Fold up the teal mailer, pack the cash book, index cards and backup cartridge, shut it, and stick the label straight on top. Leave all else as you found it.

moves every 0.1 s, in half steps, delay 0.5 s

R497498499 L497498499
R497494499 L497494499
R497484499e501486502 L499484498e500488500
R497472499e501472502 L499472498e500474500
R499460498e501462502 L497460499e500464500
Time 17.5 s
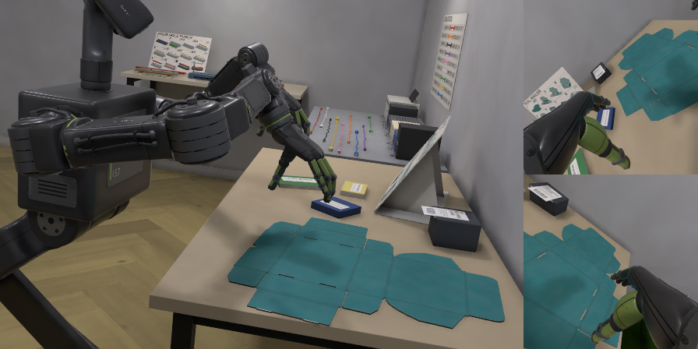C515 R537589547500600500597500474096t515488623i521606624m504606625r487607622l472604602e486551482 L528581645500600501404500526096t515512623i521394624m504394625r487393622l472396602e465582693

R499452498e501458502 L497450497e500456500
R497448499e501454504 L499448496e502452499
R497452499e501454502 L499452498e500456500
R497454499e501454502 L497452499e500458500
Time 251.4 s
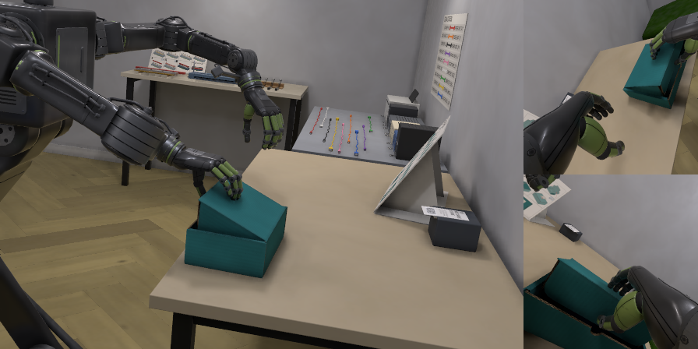C515 R497607579548587490585451483054t515512625i521580625m504581625r488579622l472580609e455562512 L512585641500600500431500572057t515489624i521417625m504417625r488417622l472415609e442527708

R497506503507500538500t500499500i500501500m500501500r500501500l500501500
R495508504507500538500t500497500i500503500m500502500r500504500l500503500e502490493
R491512503508500535500t500496500i500505500m500504500r500506500l500504500e502490493
R488516502508500533500t500492500i500510500m500509500r500511500l501509500
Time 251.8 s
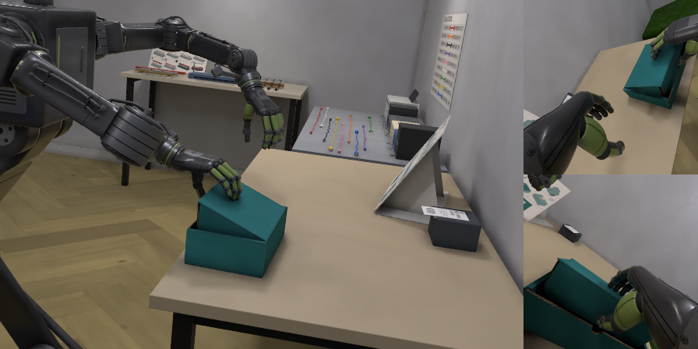C515 R496608579548587490585451483054t515512625i521581625m504581625r488579622l472580609e455562513 L512585641500600500431500572057t515489624i521417625m504417625r488417622l472415609e442527708

R487524500506500528500i500508500m501508500
R487526500505498520500i500505500m501506500
R492518501l500504499
Rr500501500
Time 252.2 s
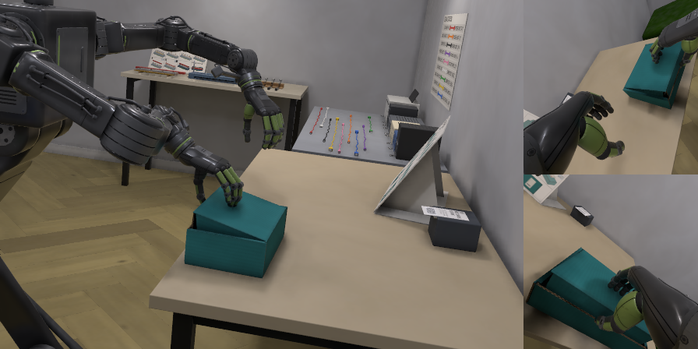C515 R495610580523597495595477481059t516510625i521582625m503584625r488581622l472581610e455561511 L513585641500600500431500572057t515489624i521417625m504417625r488417622l472415609e442527708

Rl499503499
Rm501498501
R497500499i501498500
R497464499m501497502
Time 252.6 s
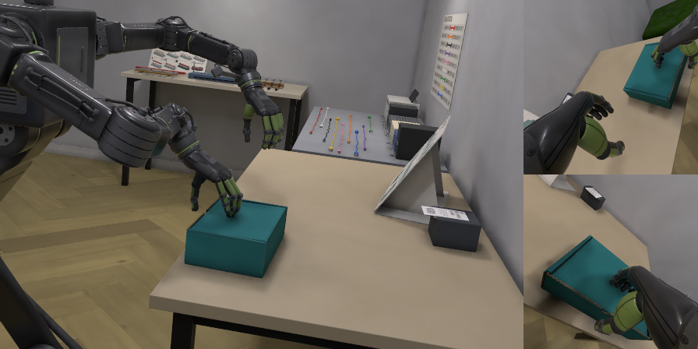C515 R492614580506600498598494481075t515503625i521591625m504594625r487590622l473589609e454562509 L512585641500600500431500572057t515489624i521417625m504417625r488417622l472415609e442527708

R497428499
R499440498m500498500
R497476497i500501500
hold
hold
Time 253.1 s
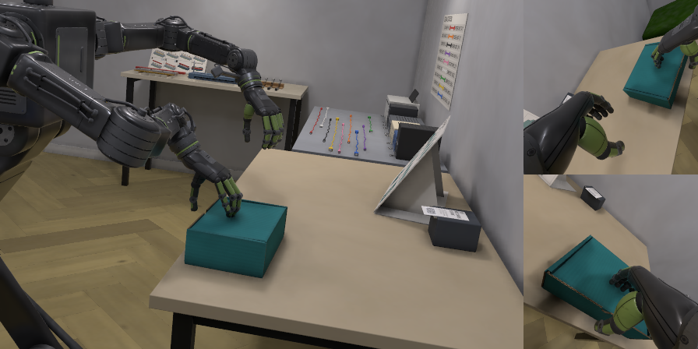C515 R492614580506600498598494481076t515502625i521591625m504595625r487591622l472592608e454562509 L512585641500600500431500572057t515489624i521417625m504417625r488417622l472415609e442527708

hold
hold
hold
R497496499
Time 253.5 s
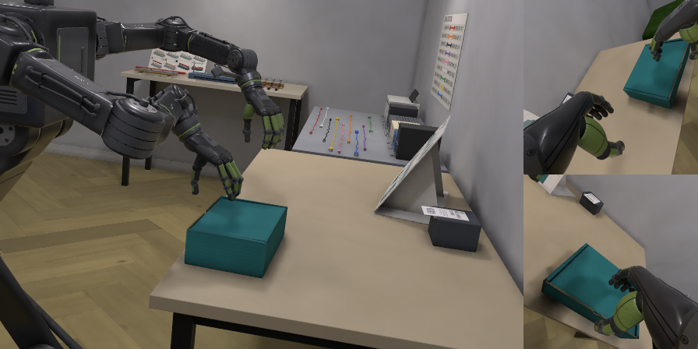C515 R492604580505600499598495481073t515502625i522590625m504591626r487591622l472592608e456558509 L512585641500600500431500572057t515489624i521417625m504417625r488417622l472415609e442527708

hold
hold
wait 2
Rt499497500i500504501m500502500r500493499l500499500
Rt500492499i501509500m501507500r500475492l502481503
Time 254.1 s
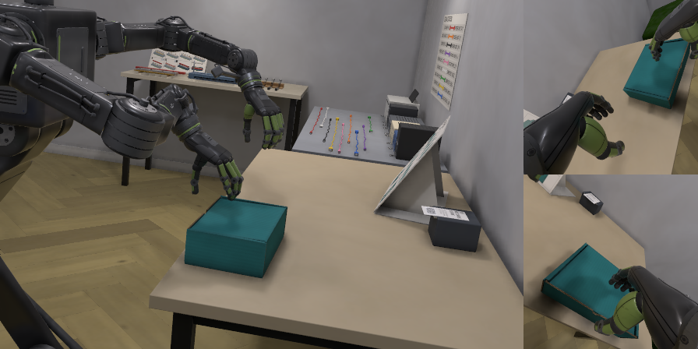C515 R492604580505600499598495481074t515502625i522591625m504591625r487591622l472592608e456558509 L512585641500600500431500572057t515489624i521417625m504417625r488417622l472415609e442527708

Rt500488499i502510500m501512500r501455470l506456491
Rt500488499i502510499m502513500r503457450l507449464
Rl503468449
Rr501494477l500492462
Rr500500492l499503482
Ri500502499r500501495
Rr500501497l501500498
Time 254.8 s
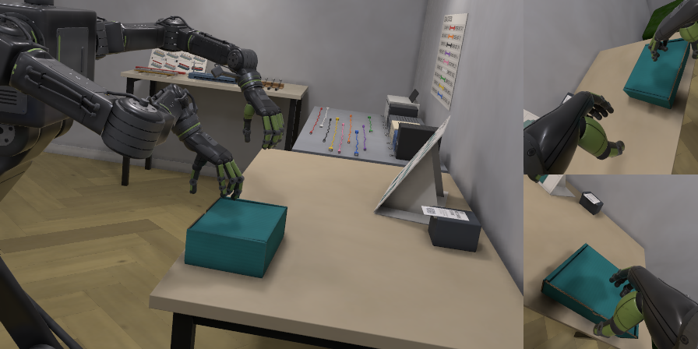C515 R492604580505600499598495481088t515495624i522599626m505597626r488565612l475571612e456558509 L512585641500600500431500572057t515489624i521417625m504417625r488417622l472415609e442527708

R499492498t500513502i500494501m500493500r500500498l501500499 L490496501
R499472498t500518502i500490500m500488500e507480502 L457492511500504500500
R497450499e511468500 L423486523500506500500
R496440499t500511500m500489500 L408484528500506500500
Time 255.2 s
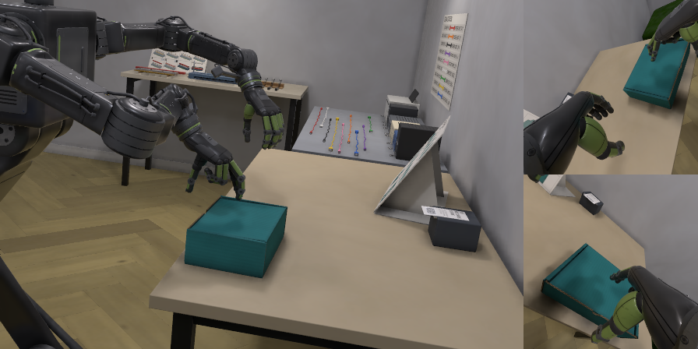C515 R492604580505600499598495481096t515488623i524604625m506606626r490540570l478539562e456558509 L512585641500600500431500572057t515489624i521417625m504417625r488417622l472415609e442527708

R495446498t500511500i501493499m500488500 L406484527500506500500
R497468499t500513500i500489500m500488500 L407486526500506500500
Rt500512500i500489500m500488500 L410486527500506500500
Rt500510500i500489500m500488500 L410486527501508502500
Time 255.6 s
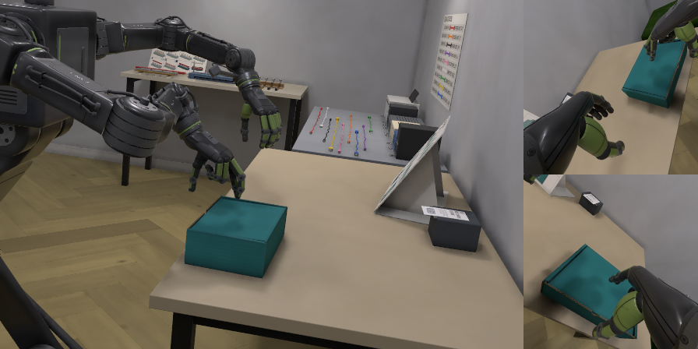C515 R492602580505600499598495481086t515498624i523596627m506600626r490540567l479539560e456556509 L509584642500600500432500573057t515489624i521417625m504417625r488417622l472415609e438527710

Rt500508500i500488500m500488500 L417488523501506502500
Rt500502500i500489500m500494500 L452492513
Rt500503500i500494500m500495500 L484496503
Rt500503499m500497499 L499498498501502502500
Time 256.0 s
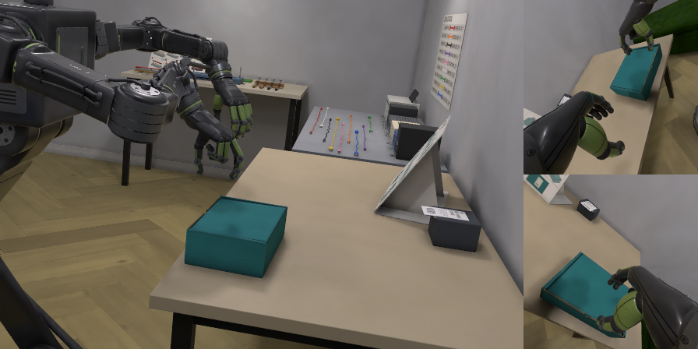C515 R492591580505600499598495481058t515513625i524586626m506585626r490540566l479539560e458551509 L489582648501600500435500576057t515489624i521417625m504417625r488417622l472415609e420531719

Rt500510498i500497499m500494498r500500498l500500498
Rt500501500i500499500m500499500r500500499l500501500
Rr501500500l500500501
Rr500500501l500500501
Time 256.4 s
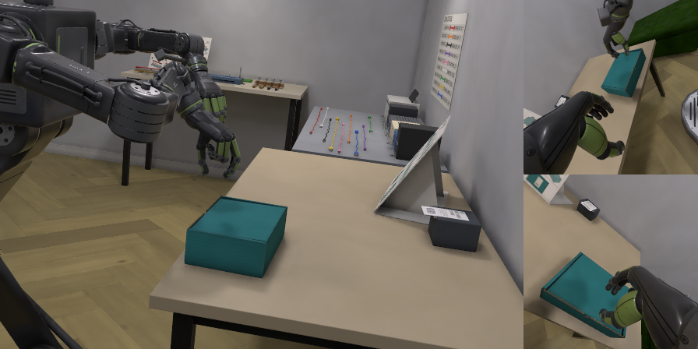C515 R491591580505600499598495481034t515523625i524572626m506572626r490540566l479539560e458551509 L473580653501600500438501579057t515489624i521417625m504417625r488417622l472415609e403534721

L496496499
R497496497t500499500
L497496499
R497498499
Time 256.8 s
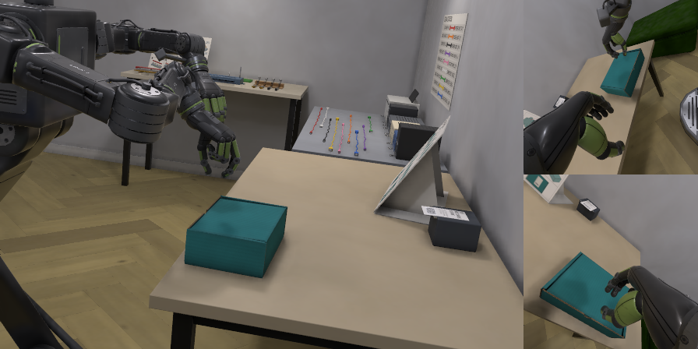C515 R492592580505600499598495481024t515529624i524568625m506567624r490540565l479539558e458551509 L473580653500600500439500579057t515489624i521417625m504417625r488417622l472415609e403534721

hold
hold
B502500503
B509501512
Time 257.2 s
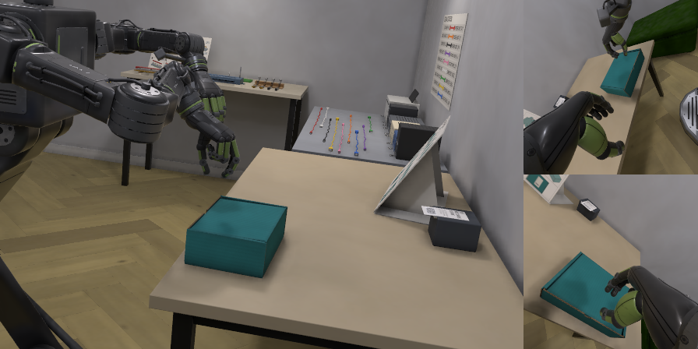C515 R492591580505600499598495481029t515525625i524569626m506569625r490540566l478539560e458551509 L473579653500600500439500579057t515489624i521417625m504417625r488417622l472415609e403534721

B519503524
B529505536
L508502499 B537507546
B544508554
B549510562
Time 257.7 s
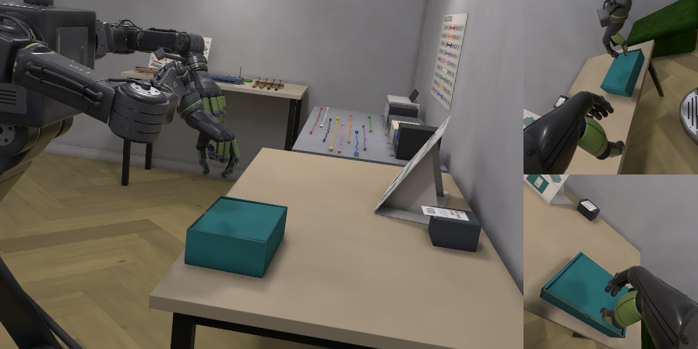C515 R492591581505600499598495481029t515525625i524569626m506569625r490540566l478539560e458551509 L473579653500600500439500579057t515489624i521417625m504417625r488417622l472415609e403534721

B553511568
B556512571
B558512573
B557512572
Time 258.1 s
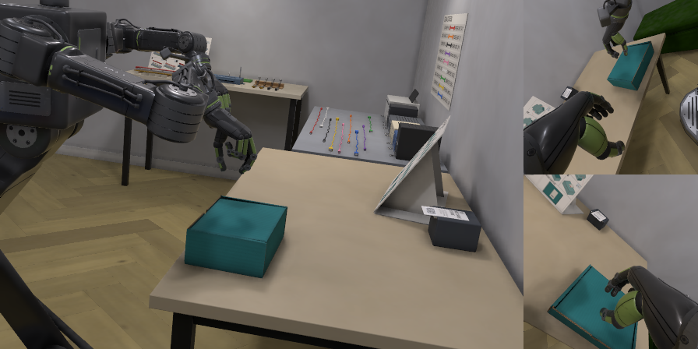C515 R503591593505600500599495491029t515525625i524569626m506569625r490540566l478539560e478551518 L477579663500600500431500572057t515489624i521417625m504417625r488417622l472415609e401534724

B555512570
B552511565
B547510559
B540508551
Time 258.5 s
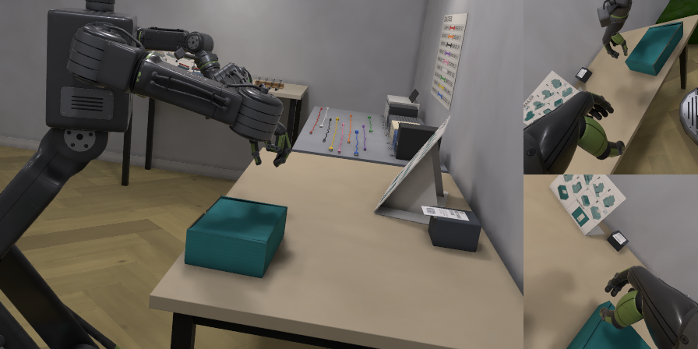C515 R524591620505600501599495511029t515525625i524569626m506569625r490540566l478539560e513551542 L484579683500600500418500557057t515489624i521417625m504417625r488417622l472415609e397534728

B533506542
B525504531
B515503519
B506501508
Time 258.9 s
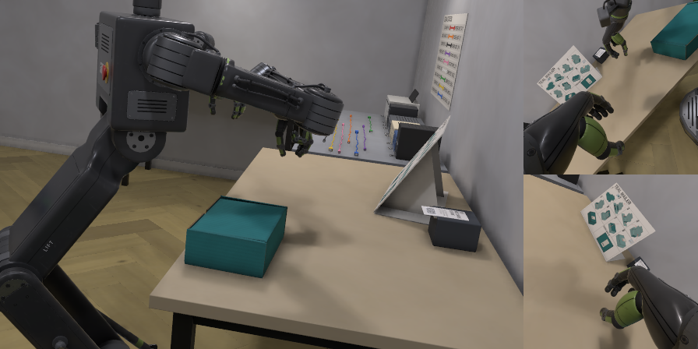C515 R539592653505600501595495532029t515525625i524569626m506569625r490540566l478539560e545551574 L487580707500600500408500538057t515489624i521417625m504417625r488417622l472415609e391534731

hold
hold
hold
hold
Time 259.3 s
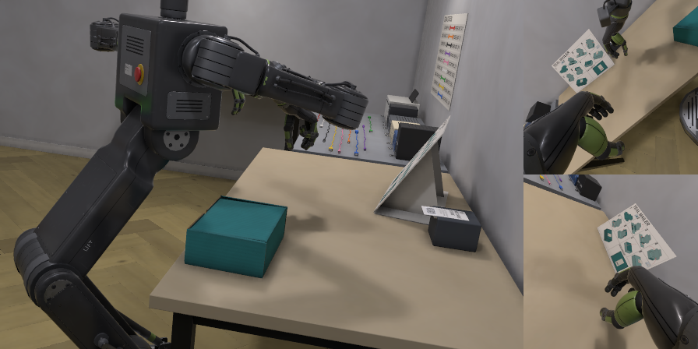C515 R544592675505600502589495544029t515525625i524569626m506569625r490540566l478539560e561551597 L485579721500600500403500526057t515489624i521417625m504417625r488417622l472415609e387535732

hold
hold
hold
hold
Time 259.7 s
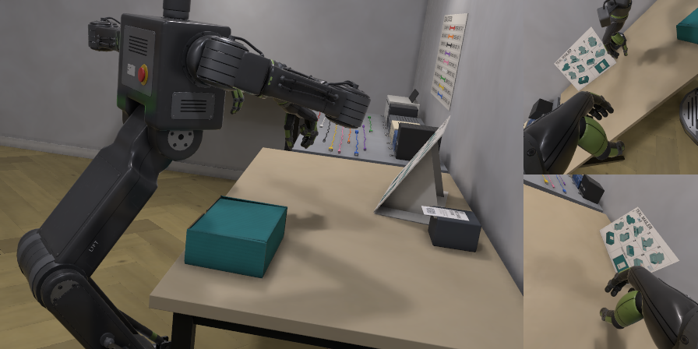C515 R544591676505600502589495546029t515525625i524569626m506569625r490540566l478539560e562551600 L484579722500600500403500524057t515489624i521417625m504417625r488417622l472415609e387534732

R532504476502508487500
R564510454504516475500
R576514446506518470500
R574514446506520470500e512498456
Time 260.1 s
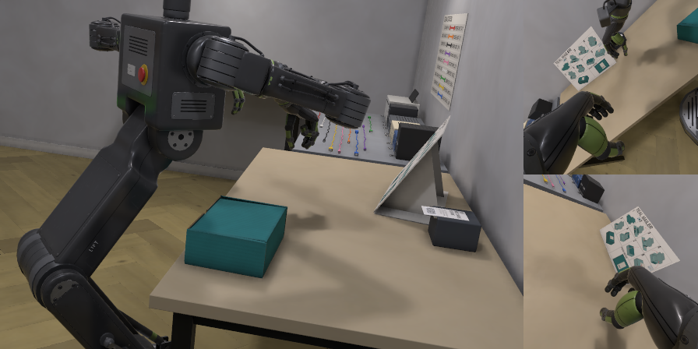C515 R545592677505600502589495546029t515525625i524569626m506569625r490540566l478539560e562551600 L485579722500600500403500524057t515489624i521417625m504417625r488417622l472415609e388534733

R573512449505520471500
R574512451505518471500
R573514449504518469500
R575514448506520468500e503504467
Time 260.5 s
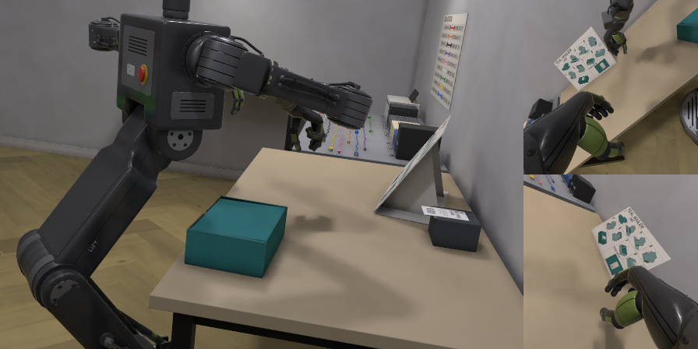C515 R552593672514599503590486540029t515525625i524569626m506569625r490540566l478539560e564551595 L485579722500600500403500524057t515489624i521417625m504417625r488417622l472415609e387534733

R575514448506520470500e502504470
R575514448505518471500e500508470
R575516448505518471500e498512475
R576516450506520470500e498512482
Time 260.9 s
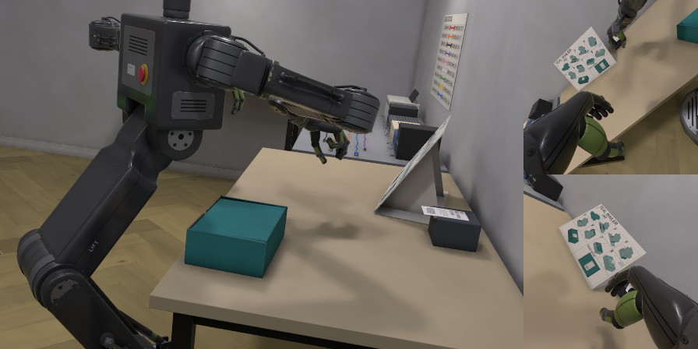C515 R569596661536593503590464526029t515525625i524569626m506569625r490540566l478539560e566552585 L485579722500600500403500524057t515489624i521417625m504417625r488417622l472415609e387534733

R576516450506520470500e496514489
R576514450504520469500
R576514450504518469500
R569514455505516473500
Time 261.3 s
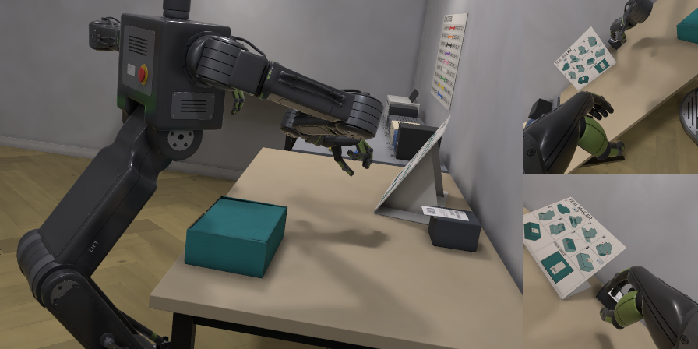C515 R587599650557582500582444512029t515525625i524569626m506569625r490540566l478539560e566553578 L485579722500600500403500524057t515489624i521417625m504417625r488417622l472415609e387534733

R543508470505510483500
R513500489502504493500
hold
hold
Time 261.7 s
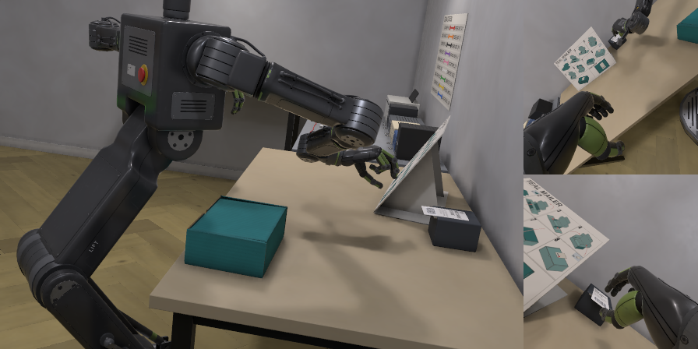C515 R604602639573568492568426499029t515525625i524569626m506569625r490540566l478539560e565556574 L485579722500600500403500524057t515489624i521417625m504417625r488417622l472415609e387534733

hold
hold
R500500500
hold
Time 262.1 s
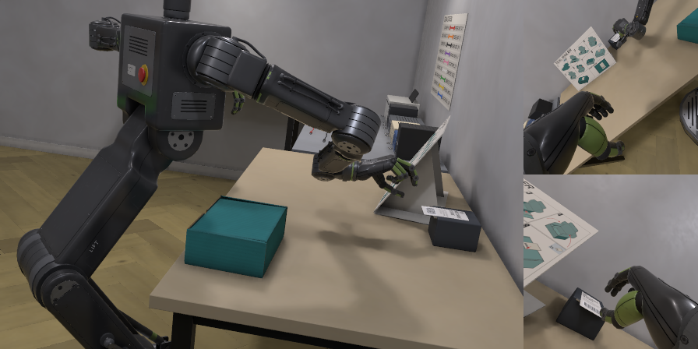C515 R614604632581557488557418492029t515525625i524569626m506569625r490540566l478539560e564559574 L485579722500600500403500524057t515489624i521417625m504417625r488417622l472415609e387534733

R500500500
hold
hold
hold
R521530493e497508510
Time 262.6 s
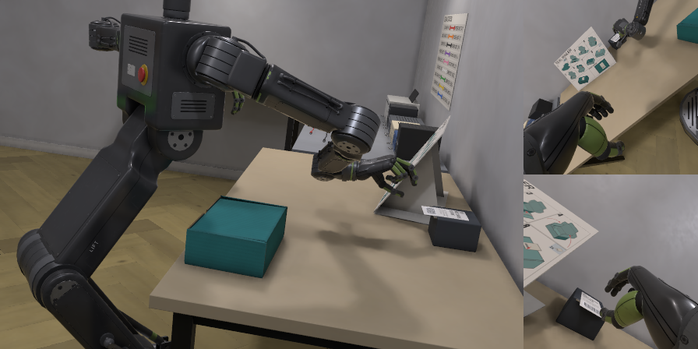C515 R614604633581557488557418492029t515525625i524569626m506569625r490540566l478539560e564560574 L485579722500600500403500524057t515489624i521417625m504417625r488417622l472415609e387534733

R543558491e491522518
R552552490e491522516
R549530489
R545512490
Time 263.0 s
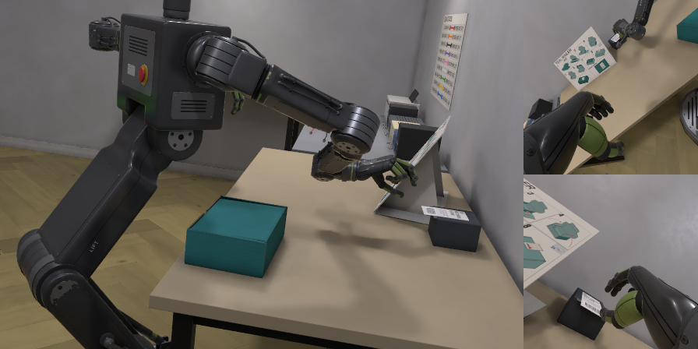C515 R614604633581557488557418492029t515525625i524569626m506569625r490540566l478539560e564560574 L485579722500600500403500524057t515489624i521417625m504417625r488417622l472415609e387534733

R537502491
R521498495
hold
hold
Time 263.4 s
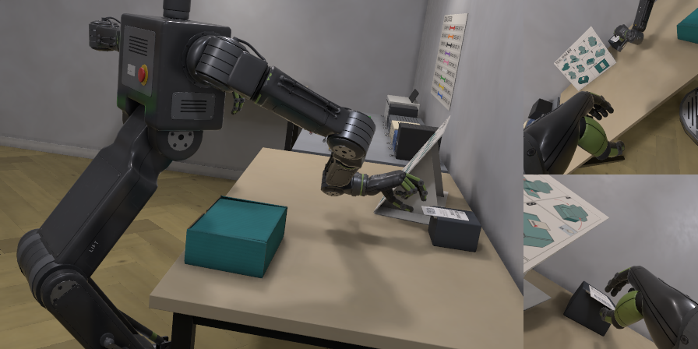C515 R623614632581557487557418492029t515525625i524569626m506569625r490540566l478539560e563563577 L485579722500600500403500524057t515489624i521417625m504417625r488417622l472415609e387534733

hold
Rt500506500i500494500m500495500
hold
Ri500494500m500495500
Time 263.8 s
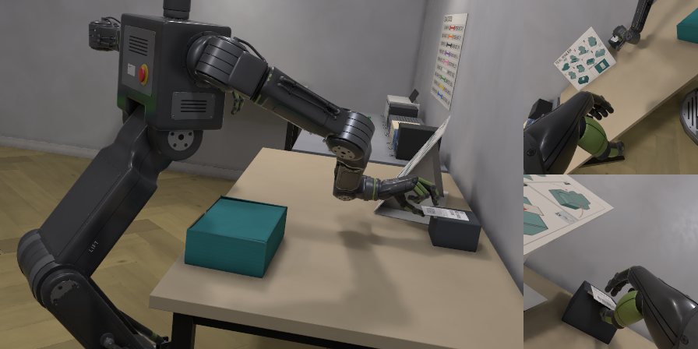C515 R630615630581557487557418492029t515525625i524569626m506569625r490540566l478539560e562564578 L485579722500600500403500524057t515489624i521417625m504417625r488417622l472415609e387534732

Rt500505500i500494500m500495500
Rt500504500i500494500m500495500
Rt500505500i500494500m500494500
Rt500505500i500494500m500494500
Rt500505500i500494500m500494500
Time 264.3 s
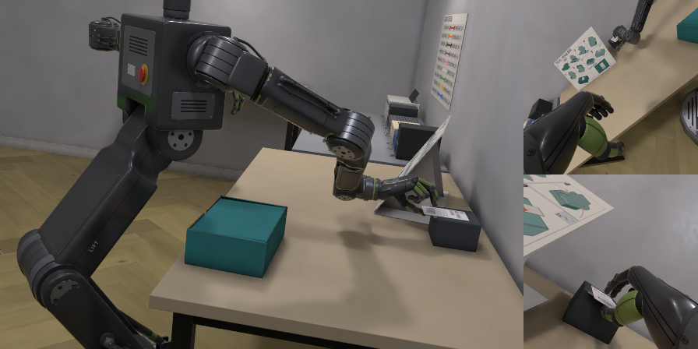C515 R630615631581557488557418492020t515529625i524564626m506565625r490540566l478539560e562564578 L485579722500600500403500524057t515489624i521417625m504417625r488417622l472415609e387534732

Rt500505500i500494500m500494500
Rt500505500m500495500
Rt500503500m500498500
Rt501507498i498494498m500497498r500500499
